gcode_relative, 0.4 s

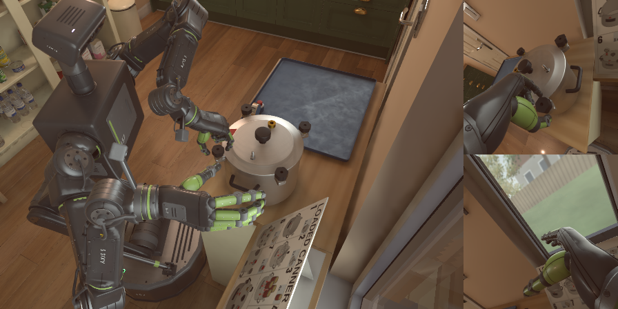R 476 -342 412, 69 68 -25, 72 -66 20, 96, tips 15 -12 123, 21 106 124, 4 106 125, -13 107 122, -28 104 102. L 392 -83 196, 1 0 -100, -94 -34 -1, 26, tips 15 -18 124, 15 -76 126, 7 -43 74, -10 -40 66, -21 -39 59. Base. Camera 525 -684 898, -10 64 -77, 99 10 -4

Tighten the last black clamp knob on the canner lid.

T1 G91 G1 X0.4 Y0.8 Z0.1
T2 G91 G1 X0.5 Y1.1 Z-0.1 A0.2 B-0.1 C7.0 S26.8
